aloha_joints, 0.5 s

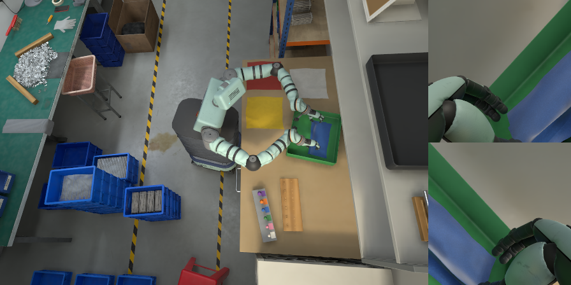R joints 115 50 -88 86 66 -69 99, 745 -93 61, 33 0 -95, 95 0 33, 35, tips 12 16 105, 18 63 105, 3 63 105. L joints 106 49 -74 85 64 -77 93, 744 90 63, 32 0 -95, -95 0 -32, 35, tips 13 -16 105, 18 -63 106, 4 -63 106. Torso joints 94. Base. Camera 497 -732 1592, -22 32 -92, 95 27 -13
[1.852, 0.849, -1.293, 1.488, 1.122, -1.345, 1.629, 0.43, 0.013, -0.016, 0.105, 0.018, -0.063, 0.106, 0.004, -0.063, 0.106, 2.002, 0.876, -1.544, 1.493, 1.147, -1.204, 1.719, 0.44, 0.012, 0.016, 0.105, 0.018, 0.063, 0.105, 0.003, 0.063, 0.105, 0.094, 0.000, 0.000, 0.000]

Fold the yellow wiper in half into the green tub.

[1.956, 0.901, -1.256, 1.556, 1.431, -1.555, 1.645, 0.63, 0.013, -0.007, 0.105, 0.018, -0.071, 0.106, 0.004, -0.070, 0.106, 2.105, 0.923, -1.503, 1.521, 1.460, -1.333, 1.602, 0.62, 0.013, 0.008, 0.105, 0.018, 0.071, 0.105, 0.003, 0.071, 0.105, 0.093, 0.000, 0.000, 0.000]
